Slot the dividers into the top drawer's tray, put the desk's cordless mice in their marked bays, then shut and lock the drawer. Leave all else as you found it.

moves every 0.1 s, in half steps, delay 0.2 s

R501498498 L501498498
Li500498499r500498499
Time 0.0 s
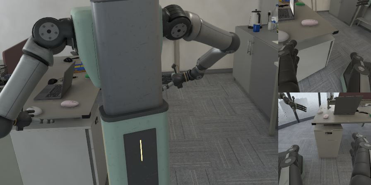C522 R522652643403526502501496600126t500425645i523574647m500574647r477574647e601580578 L367660576552539576583498444126t500576645i523426647m500426647r477426647e372609466

Li500490495r500490495
Li500486493r500486493
Li500480489r500480489
Li500485491r500485491
Li500487491r500487491
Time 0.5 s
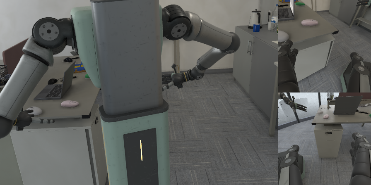C522 R522652643403526502501496600126t500425645i523574647m500574647r477574647e601580578 L367660576552539576583498444126t500576645i523412640m500426647r477412640e372609466

Li500491493r500491493
hold
hold
R498490499t500503500i500496500m500496500r500496500 L497500501t500496500m500504500
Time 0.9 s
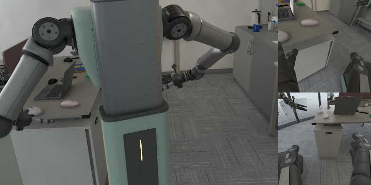C522 R522652643403526502501496600126t500425645i523574647m500574647r477574647e601580578 L367660576552539576583498444126t500576645i523398630m500426647r477398630e372609466

R498474499t500507500i500493500m500493500r500493500 L491498504498496503500t500493500m500508500
R499450497t500510500i500490500m500490500r500490500 L485494510496492507500t500490500m500510500
R500428496t500510500i500490500m500490500r500490500 L479492513495488509500t500489500m500510500
R502428497t500509499i500490499m500490499r500490499 L470492520493484512500t500491500m500510500
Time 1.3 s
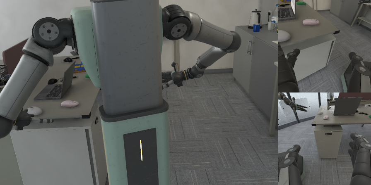C522 R521644643403526502501496600114t500433646i523564647m500564647r477564647e603577576 L365660578548543577585499447114t500567645i523398630m500435647r477398630e373609466

R499446497t500507499i500490499m500490499r500490499 L462492527490480517500t500492500m500510500
R498468499t500506500i500490500m500490500r500490500 L456496535488478521500t500494500m500511500
R500488500t500506500i500489500m500489500r500489500 L453500536488476521500t500494499m500511500
Rt500508500i500489500m500489500r500489500 L453508536488474521500t500494499m500511500
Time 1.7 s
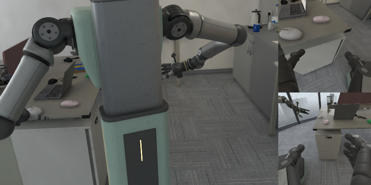C522 R521635643403526502501496600095t500440645i523554646m500554646r477554646e607570574 L357659584533552579591506458095t500559646i523398630m500446647r477398630e374610466

Rt500509500i500488500m500488500r500488500 L456516533487474523500t500493499m500511500
Rt500509500i500488500m500488500r500488500 L460528530487474523500t500492500m500512500
Rt500509500i500488500m500488500r500488500 L464536528487474523500t500491500m500512500
Rt500510500i500488500m500488500r500488500 L471546523487474523500t500491500m500512500
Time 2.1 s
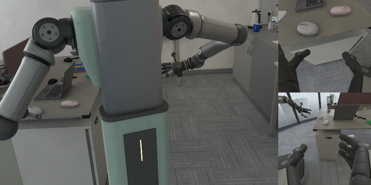C522 R522635643403526502501496600071t500450645i523538647m500538647r477538647e607570574 L346665592505564577595520477071t500551645i523398630m500461647r477398630e376614470

Rt500510500i500488500m500488500r500488500 L479552518487474523500t500491500m500512500
Rt500510500i500488500m500488500r500488500 L486556513490476522500t500491500m500512500
Rt500510500i500488500m500488500r500488500 L492556507490476522500t500491500m500512500
Rt500511500i500495500m500495500r500495500 L496552503489478519500t500490500m500512500
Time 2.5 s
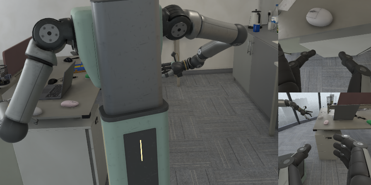C522 R521635643403526502501496600049t500459645i523526647m500526647r477526647e607570574 L341675596483569570594533491051t500542645i523398630m500474647r477398630e383620475

Rt500512500i500495500m500495500r500495500 L499542502491482516500t500489500m500506500
Rt500512499i500497500m500497500r500497500 L500530500494488510500t500488500m500506500
Rt500513499 L501520498496492507500t500488500
Rt500504499i500498500m500498500r500498500 L501510498t500487500
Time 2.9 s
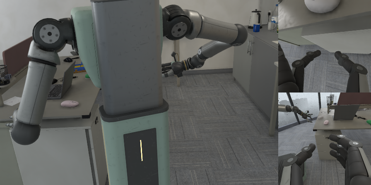C522 R522635643403526502501496600030t500471645i523518647m500518647r477518647e607570574 L340684596466571562590543500029t500531645i523398630m500484647r477398630e391624478

Rt500510497i500494498m500494498r500494498 Lt500487500
Rt500502500i500499500m500499500r500499500 Lt500496499m500507498
Rt500504500i500501500m500501500r500501500 Lt500491496i500502502m500517492r500502502
Rt500505499i500499500m500499500r500499500 Lt500497500i500499499m500499500r500499499
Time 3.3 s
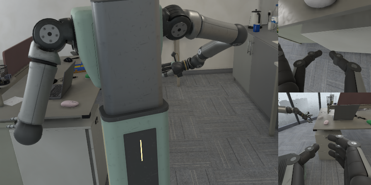C522 R522635643403526502501496600017t500480644i523514646m500514646r477514646e607570574 L340686596464571561590544501013t500518645i523398630m500488647r477398630e391625478

Rt500499501i500502501m500502501r500502501 Lt500497500i500499499m500499500r500499499
Rt500501500i500499500m500499500r500499500 Lt500494498i500502501m500504498r500502501
R497496496t500499501i500502500m500502500r500502500 L498498499t500500501i500498498m500495502r500498498
Ri500501500m500501500r500501500
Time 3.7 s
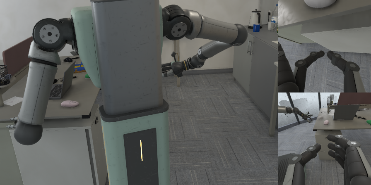C522 R522635643403526502501496600017t500481644i523516647m500516647r477516647e607570574 L340686596464571561590544501000t500513643i523401632m500495643r477401632e391625478

Li500497498r500497498
R501498498 Li500496496r500496496
Li500498498r500498498
hold
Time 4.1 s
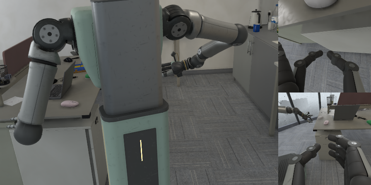C522 R521634643403526502501496600018t500481645i523517646m500517646r477517646e607570574 L340686596464571561590544501009t500515645i523399631m500488647r477399631e391625478

B501497503
B503492508
B505487514
B507482519
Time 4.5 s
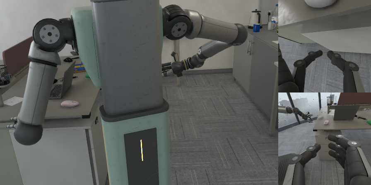C522 R521634644403526501500496600018t500481645i523517646m500517646r477517646e607570576 L340686595464571561590544502010t500515645i523398629m500487647r477398629e393625478

B509476524
R501498498 L501498498 B511471529
B513467533
B515463538
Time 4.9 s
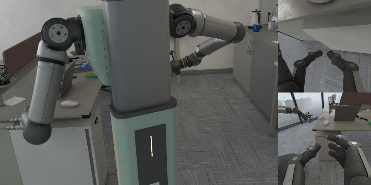C522 R519634655404526493491496600018t500481645i523517646m500517646r477517646e610570591 L343686591459571557589544510010t500515645i523398629m500487647r477398629e403625479

B517459543
B519455547
B520452550
B522448555
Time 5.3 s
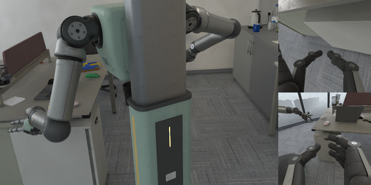C522 R515634669405526482480496598018t500481645i523517646m500517646r477517646e613570619 L347686586452571552587544520010t500515645i523398629m500487647r477398629e422625481

B524445558
B525442561
B526439564
B527438565
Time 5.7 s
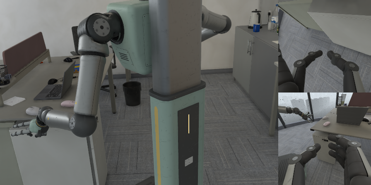C522 R505634690410526465463496593018t500481645i523517646m500517646r477517646e610570658 L355686578444571543583544535010t500515645i523398629m500487647r477398629e447625489

B528435568
B528434569
B529433570
B530433571
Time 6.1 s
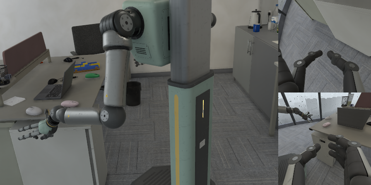C522 R490634712419526448445496583018t500481645i523517646m500517646r477517646e599570702 L365686571436571531574544551010t500515645i523398629m500487647r477398629e474625502

B530433571
B529433570
B529434570
B529435568
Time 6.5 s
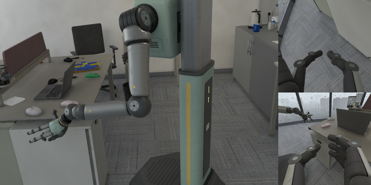C522 R469634731432526431428496569018t500481645i523517646m500517646r477517646e578570745 L378686567431571516561544566010t500515645i523398629m500487647r477398629e498625523

B529435568
B527437566
B526439564
B525442561
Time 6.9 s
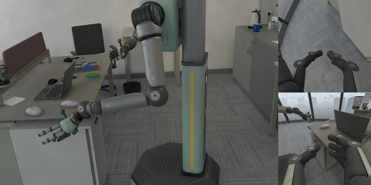C522 R445634744448526419415496553018t500481645i523517646m500517646r477517646e549570780 L390686565429571502546544577010t500515645i523398629m500487647r477398629e517625547

B524444559
B522448555
B520451551
B519454548
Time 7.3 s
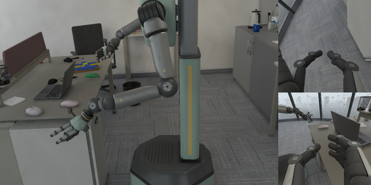C522 R423634751463526411407496537018t500481645i523517646m500517646r477517646e519570805 L401686565430571489531544584010t500515645i523398629m500487647r477398629e529625570

B517458544
B516462540
B513467534
B511471530
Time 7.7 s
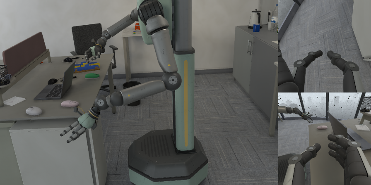C522 R404634754477526406403496523018t500481645i523517646m500517646r477517646e493570821 L409686567433571479518544588010t500515645i523398629m500487647r477398629e535625589

B509476524
B508481520
B505486515
B503491509
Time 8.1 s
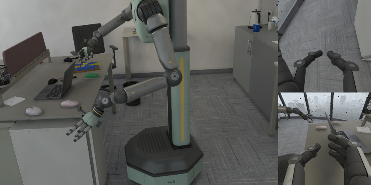C522 R395634755483526405401496516018t500481645i523517646m500517646r477517646e477570828 L413686568434571474513544589010t500515645i523398629m500487647r477398629e538625600

B501496504
hold
hold
hold
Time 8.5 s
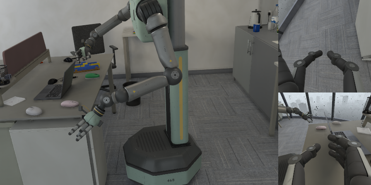C522 R393634755485526405401496515018t500481645i523517646m500517646r477517646e474570830 L414686568435571473511544589010t500515645i523398629m500487647r477398629e538625603

hold
L505500507497502501500
L509504517495504502500
L514510533486510504500
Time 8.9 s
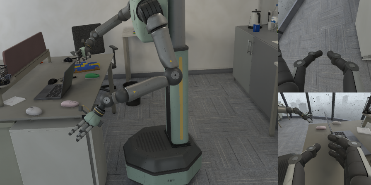C522 R393634755485526405401496515018t500481645i523517646m500517646r477517646e474570829 L415686569434570473512545589010t500515645i523398629m500487647r477398629e539624603

L519514547481514505500
L523516561476518507500
L527518570473520508500
L530522574472520510500
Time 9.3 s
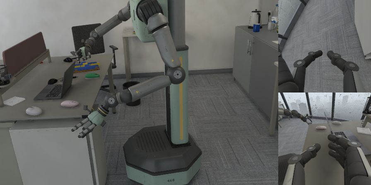C522 R393634755485526405401496515018t500481645i523517646m500517646r477517646e474570830 L419689581428563471520559578010t500515645i523398629m500487647r477398629e545624606

L530522574472522510500
L527522570473522512500
L528522573474522513500
L528520573474520513500
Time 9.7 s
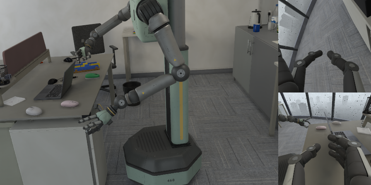C522 R393634755485526405401496515018t500481645i523517646m500517646r477517646e474570830 L424693595420552471526574563010t500515645i523398629m500487647r477398629e551623613

L529522571474520513500
L528522573475522516500
L526522572475522516500e497504514
L527522570477520517500
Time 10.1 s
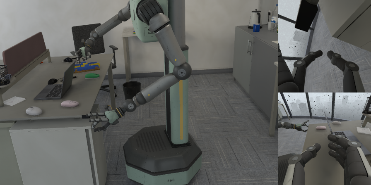C522 R393634755485526405401496515018t500481645i523517646m500517646r477517646e474570829 L430698614410536477525588540010t500515645i523398629m500487647r477398629e553623619

L527522570478522520500
L528522573478522520500
L527522570479522521500
L527522570479522521500
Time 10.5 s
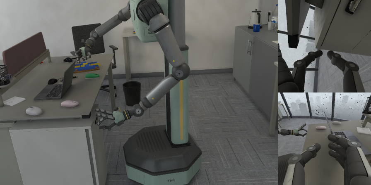C522 R393634755485526405401496515018t500481645i523517646m500517646r477517646e474570829 L435702628404522485518596522010t500515645i523398629m500487647r477398629e550625623

L526522569479520521500
L522518563483518518500
L519514552487516516500
L516510537491512511500
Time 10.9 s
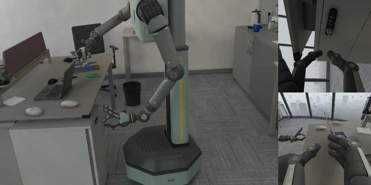C522 R393634755485526405401496515018t500481645i523517646m500517646r477517646e474570829 L441706643400506498506600505010t500515645i523398629m500487647r477398629e543629630

L509506521493508508500
hold
L502500501
hold
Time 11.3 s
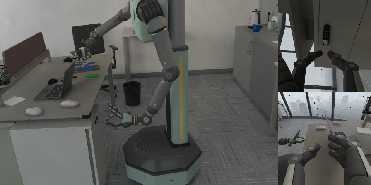C522 R393634755485526405401496515018t500481645i523517646m500517646r477517646e474570829 L443708649400500504500600500010t500515645i523398629m500487647r477398629e539630634

hold
L496500500
L486500501
L475502504
L467502507
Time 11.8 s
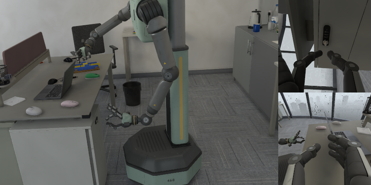C522 R393634755485526405401496515018t500481645i523517646m500517646r477517646e474570829 L441708649400500504500600500010t500515645i523398629m500487647r477398629e538630634

L459502507
L458502506
L461500504
L471500502
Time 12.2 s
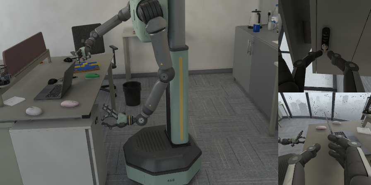C522 R393634755485526405401496515018t500481645i523517646m500517646r477517646e474570829 L433709651400500504500600500010t500515645i523398629m500487647r477398629e531632636

L477500501
L481500501
L487500499
L491498500
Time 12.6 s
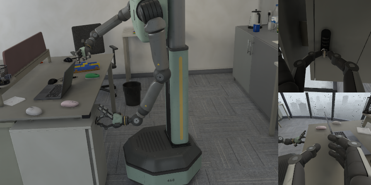C522 R393634755485526405401496515018t500481645i523517646m500517646r477517646e474570830 L427709651400500504500600500010t500515645i523398629m500487646r477398629e527632637

L491498500t500499500
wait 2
L500498500
L506498501t500496498m500505499
Lt500494497i500503502m500507497r500503502
